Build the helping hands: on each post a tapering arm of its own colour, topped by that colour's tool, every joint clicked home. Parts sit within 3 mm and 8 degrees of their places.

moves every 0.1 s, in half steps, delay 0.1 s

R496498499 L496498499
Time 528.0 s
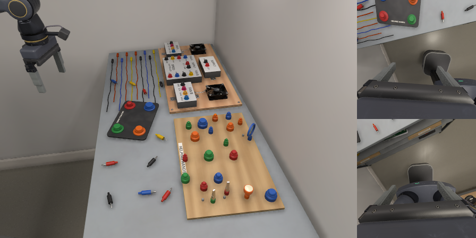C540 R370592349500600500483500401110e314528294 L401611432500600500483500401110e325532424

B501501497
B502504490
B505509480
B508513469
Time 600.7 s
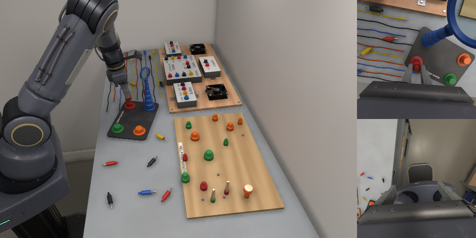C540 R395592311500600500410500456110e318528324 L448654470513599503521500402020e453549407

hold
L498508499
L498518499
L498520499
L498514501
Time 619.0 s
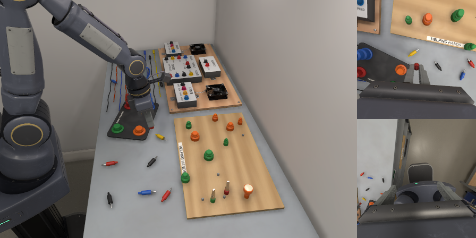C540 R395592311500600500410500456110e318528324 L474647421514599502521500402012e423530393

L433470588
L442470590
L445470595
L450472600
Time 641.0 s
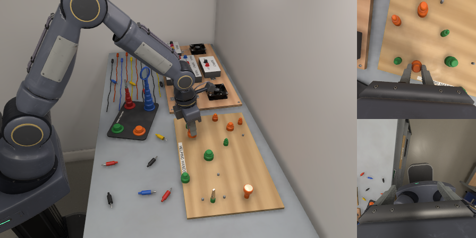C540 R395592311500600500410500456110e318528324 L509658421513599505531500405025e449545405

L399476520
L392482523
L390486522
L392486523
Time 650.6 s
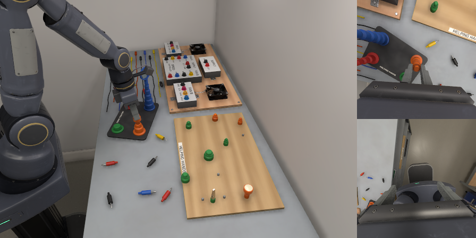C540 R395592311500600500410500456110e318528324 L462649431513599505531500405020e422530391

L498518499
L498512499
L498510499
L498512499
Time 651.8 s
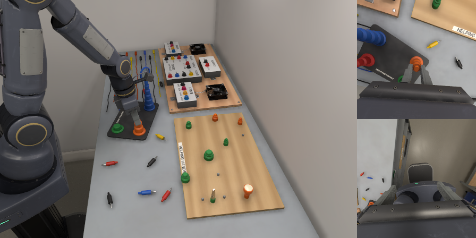C540 R394592311500600500410500456110e318528324 L462655431514599505532501405020e427531395

L498498501
L498494501
hold
hold
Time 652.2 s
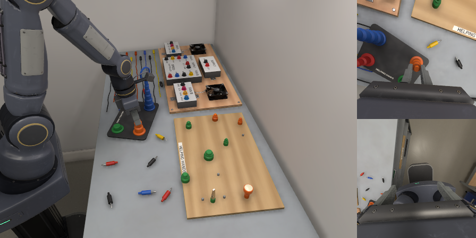C540 R395592311500600500410500456110e318528324 L462655431513599505532500405020e427532395

L498492501500500500514
hold
hold
hold
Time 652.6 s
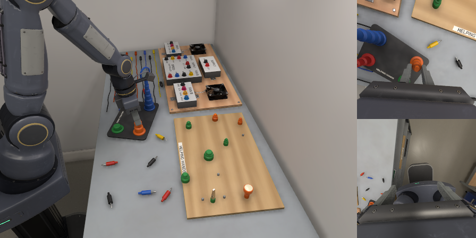C540 R395591311500600500410500456110e318528324 L462654431512599505532501405033e427531395

L500498500
L518484503
L540470507500498500500
L571472513500496500500
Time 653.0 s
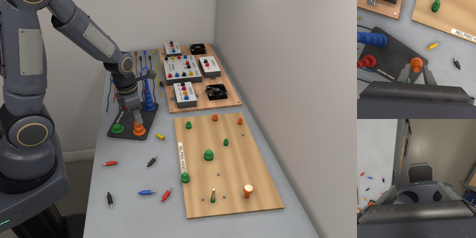C540 R395591311500600500410500456110e318528324 L465652431512599505532500405034e426531394

L598486520500494500500
L614500523498492499500
L618506524499492498500e562536546
L618508524501492498500e562542546
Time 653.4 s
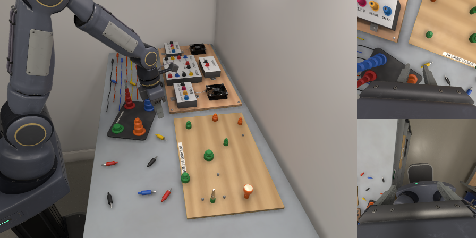C540 R395592311500600500410500456110e318528324 L485650435512599505536500407034e433534399

L614508524501490498500
L615508521501492498500
L614508523501492498500
L614510524501492498500
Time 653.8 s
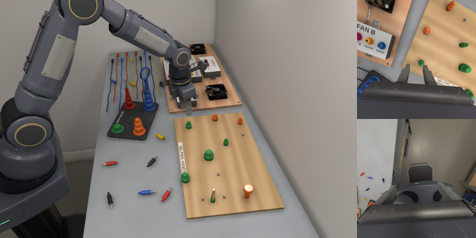C540 R395592311500600500410500456110e318528324 L510652440512599505542500409034e446544407

L610514523501492498500
L592518519501494498500
L567520514501494498500
L535514509
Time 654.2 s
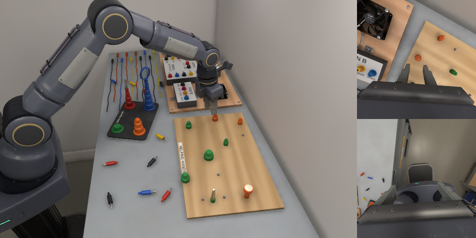C540 R395592311500600500410500456110e318528324 L530656444512599506546500411034e460558411

hold
hold
L498496499
L498500499
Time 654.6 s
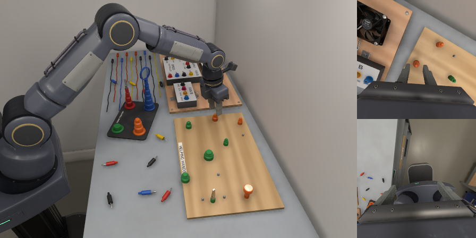C540 R395592311500600500410500456110e318528324 L533657445512599506548500412034e463562412

L498510499
L496522501
L496528501
L496528501
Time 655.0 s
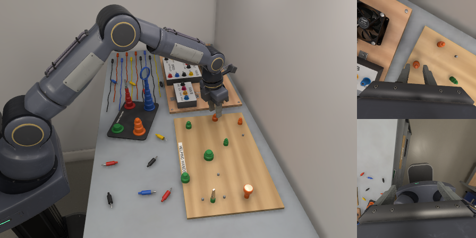C540 R395592311500600500410500456110e318528324 L533660445512599506547500412034e464563412

L498518499
hold
hold
hold
L498498501500500500466
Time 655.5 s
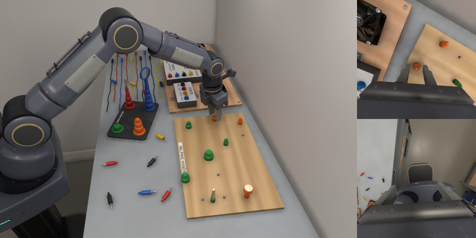C540 R395592311500600500410500456110e318528324 L533663445512599506548500412034e465565412

hold
hold
hold
hold
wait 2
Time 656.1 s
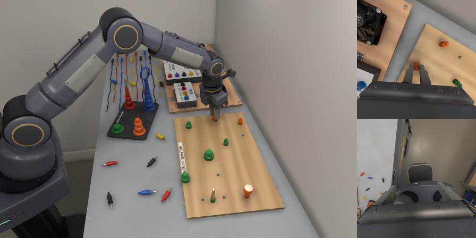C540 R395592311500600500410500456110e318528324 L533664445512599506548500412016e465565413

hold
L488484497
L471462494
L441448488
L412450482
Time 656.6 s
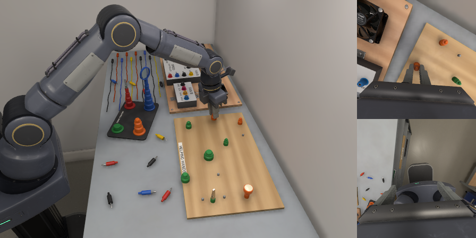C540 R395592311500600500410500456110e318528324 L531661444512599506547500412015e463561412

L392460479
L385468479
L384472477
L382472476
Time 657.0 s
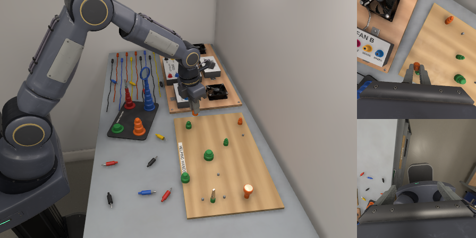C540 R395592311500600500410500456110e318528324 L511652441513599507547500412015e449546407

L382472476
L382472478
L384474477
L386474477
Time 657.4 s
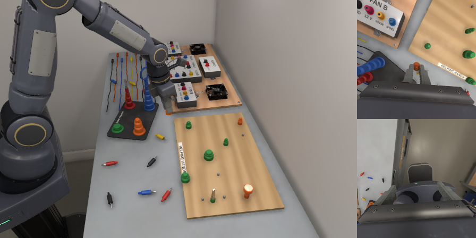C540 R395592311500600500410500456110e318528324 L487646436513599507547500412015e433534399

L392482477
L412496482
L439504490
L470502496e493498486
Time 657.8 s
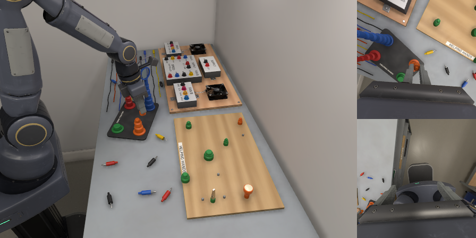C540 R395592311500600500410500456110e318528324 L466643431513599507548500412015e419529390

hold
hold
hold
hold
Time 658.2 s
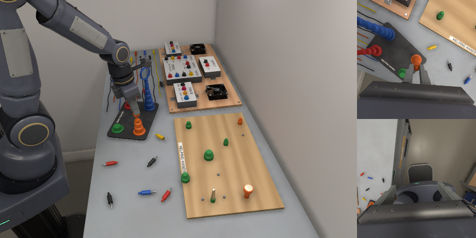C540 R395592311500600500410500456110e318528324 L462644431512599506548500412015e418528388

L498510499
L498520499
L498520499
L498514501
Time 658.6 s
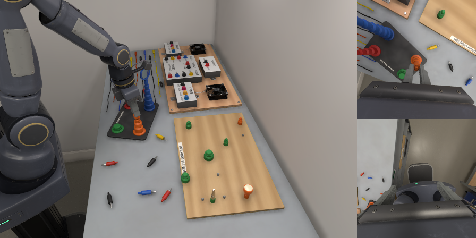C540 R395592311500600500410500456110e318528324 L462646431512599506548500412015e420529389

L498512501
L498512499
L498512499
L498514499
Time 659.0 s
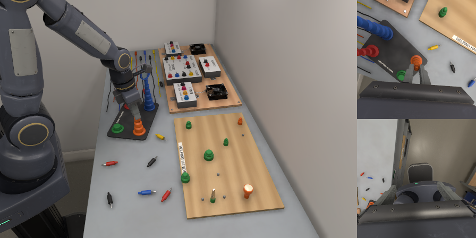C540 R395592311500600500410500456110e318528324 L462649431512599506548500412015e422530391

L498516499
L498520499
L498522499
hold
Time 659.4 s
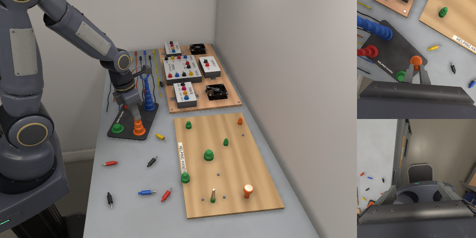C540 R395592311500600500410500456110e318528324 L462650431513599507548500412015e423530392

L498516499
L498510499
L498502499
L498496499
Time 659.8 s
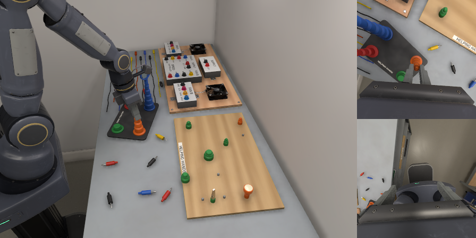C540 R395592311500600500410500456110e318528324 L462650431513599507548500412015e423530391

L498494499
hold
hold
L498494499500500500517
hold
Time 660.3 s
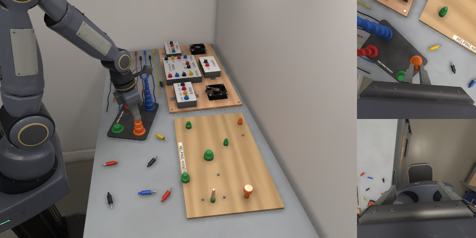C540 R395591311500600500410500456110e318528324 L462650431512599506548500412015e422530391

hold
hold
hold
hold
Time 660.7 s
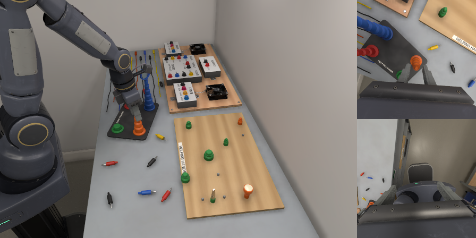C540 R395591311500600500410500456110e318528324 L462649431512599507548500412032e422529391

L507492504
L524476511
L552472520501500498500
L581482530
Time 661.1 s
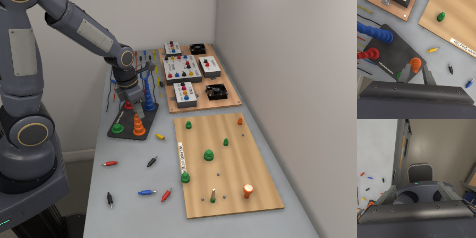C540 R395592311500600500410500456110e318528324 L466646432512599507548500412032e422530391

L602498536501500496500
L612506539503500497500
L610508536503500495500
L612510530
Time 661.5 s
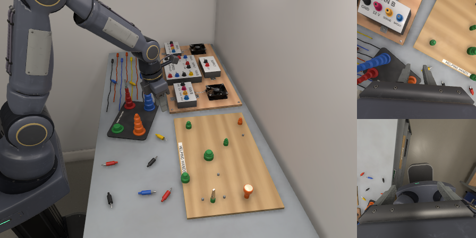C540 R395592311500600500410500456110e318528324 L487646439514599508548500412032e432534398

L615512525502500494500
L616512517e563548536
L618512509503500495500
L615512502
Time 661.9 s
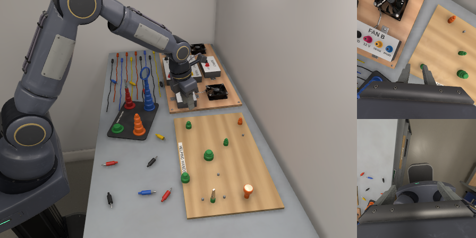C540 R395592311500600500410500456110e318528324 L512648444516598509548500412032e446543406

L616512492502500494500
L616512486502500494500
L615512481
L613514479503502497500
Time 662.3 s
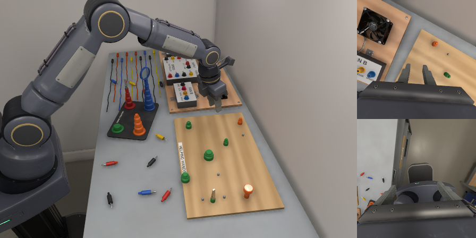C540 R395592311500600500410500456110e318528324 L535652442519598510548500412032e459555409

L602518482503502495500
L578522486
L548518492
hold
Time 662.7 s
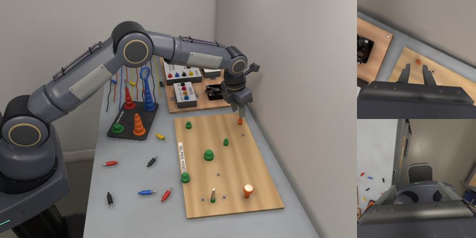C540 R395592311500600500410500456110e318528324 L555656439520597511547500412032e472572408

hold
L498496501
hold
hold
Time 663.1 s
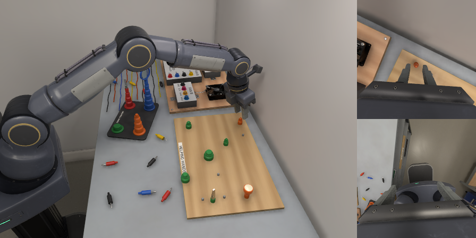C540 R395592311500600500410500456110e317528324 L556657438521597511547500412032e473575408

L496512501
L496524501
L496532501
L498528499
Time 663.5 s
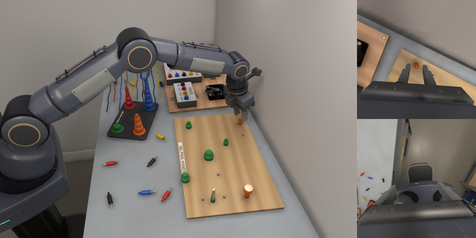C540 R395592311500600500410500456110e318528324 L556660439521597511547500412032e474576408

L496518499
hold
hold
hold
L498498501500500500468
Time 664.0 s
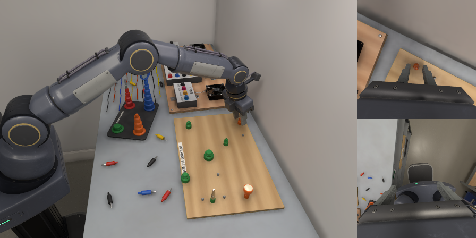C540 R395592311500600500410500456110e318528324 L556664438521597511547500412032e474577408

hold
hold
hold
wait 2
L496494499
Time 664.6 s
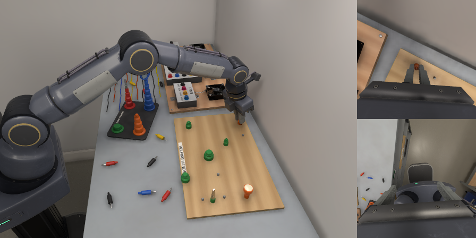C540 R395592311500600500410500456110e318528324 L556664439521597511547500412013e474577408

L482478499
L463460498
L431450496
L403452492
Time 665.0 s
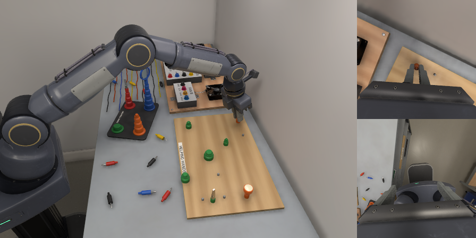C540 R395592311500600500410500456110e318528324 L553660438521597511547500412013e472572408

L384458491
L382466491
L380472490
L380472490
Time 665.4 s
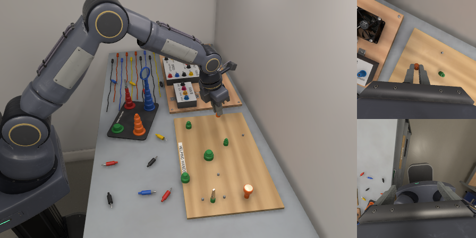C540 R395592311500600500410500456110e318528324 L532651437522597512547500412013e457552405

L378472490
L380472490
L380472490
L382472491
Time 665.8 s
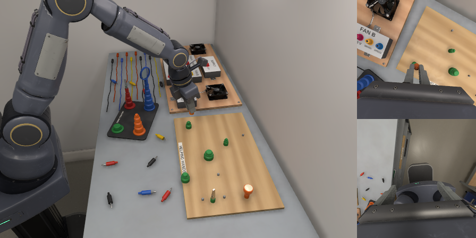C540 R395592311500600500410500456110e318528324 L508646434522597512547500412013e441539401

L382472491
L380474490
L380476490
L387480490e424480451
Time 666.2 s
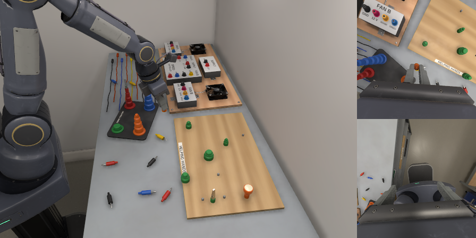C540 R395592311500600500410500456110e318528324 L483640432521597512547500412013e423530393

L406490493e443488458
L429500495e462494471
L459504497
hold
